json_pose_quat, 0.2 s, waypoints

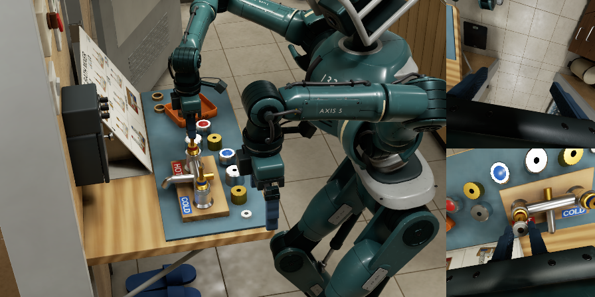R 425 -135 153, 0 0 -100, 1 100 0, 26. L 371 466 395, 0 0 -100, 0 100 0, 110. Base. Camera 601 1456 1263, -13 -80 -59, -98 19 -4
{"right": {"position": [0.425, -0.135, 0.153], "rotation": [0.002, 0.003, 1.000, 0.001], "gripper": 0.026}, "left": {"position": [0.371, 0.466, 0.395], "rotation": [0.000, 0.000, 1.000, 0.000], "gripper": 0.110}, "base": [0.000, 0.000, 0.000]}

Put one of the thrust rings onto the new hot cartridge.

{"right": {"position": [0.425, -0.135, 0.152], "rotation": [0.001, 0.004, 1.000, 0.002], "gripper": 0.000}}
